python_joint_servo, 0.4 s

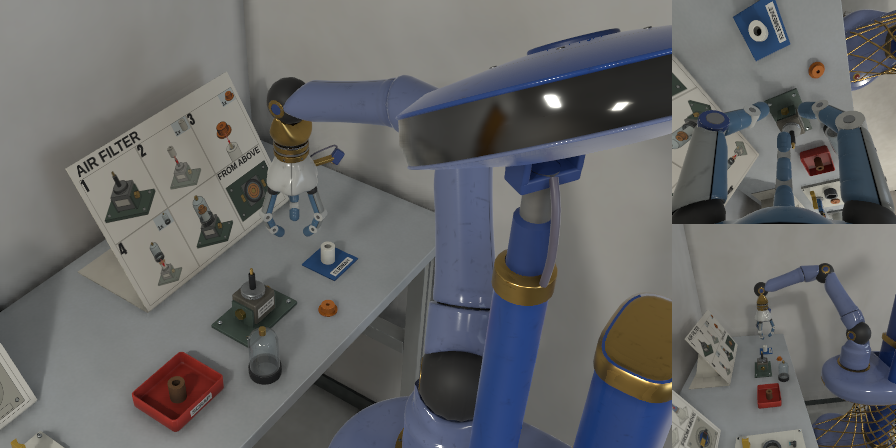R joints 63 38 59 89 -32 72 -127, 503 -194 162, -1 1 -100, -61 80 2, 39, tips 0 -28 146, 24 13 146, -24 14 146. Torso joints 460. Base. Camera -275 736 1138, 46 -63 -63, -81 -59 0
arm.servo_j([1.100, 0.658, 1.022, 1.561, -0.565, 1.264, -2.213])
arm.gripper.move(0.039)
arm.move_thumb(0.000, -0.028, 0.146)
arm.move_index(0.024, 0.013, 0.146)
arm.move_middle(-0.024, 0.014, 0.146)
torso.move(0.460)
base.move(0.000, 0.000, 0.000)

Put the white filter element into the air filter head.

arm.servo_j([1.144, 0.814, 0.965, 1.431, -0.669, 1.256, -2.339])
arm.gripper.move(0.040)
torso.move(0.459)
